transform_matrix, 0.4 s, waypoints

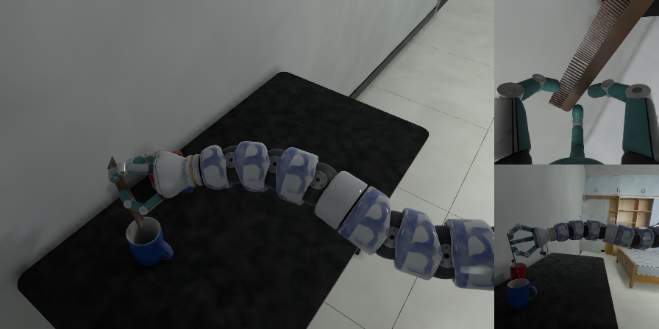R 600 549 260, 31 92 -22, -93 35 12, 42, tips 0 -35 135, 21 15 131, -21 15 131. Camera 49 469 833, 65 -23 -72, -32 -95 1
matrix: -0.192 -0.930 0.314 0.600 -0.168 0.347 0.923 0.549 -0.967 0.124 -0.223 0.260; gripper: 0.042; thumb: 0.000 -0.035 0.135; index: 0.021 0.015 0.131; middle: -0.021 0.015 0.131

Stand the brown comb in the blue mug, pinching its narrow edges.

matrix: -0.184 -0.933 0.308 0.596 -0.170 0.339 0.925 0.548 -0.968 0.118 -0.221 0.204; gripper: 0.027; thumb: 0.000 -0.028 0.133; index: 0.019 0.011 0.130; middle: -0.019 0.011 0.130
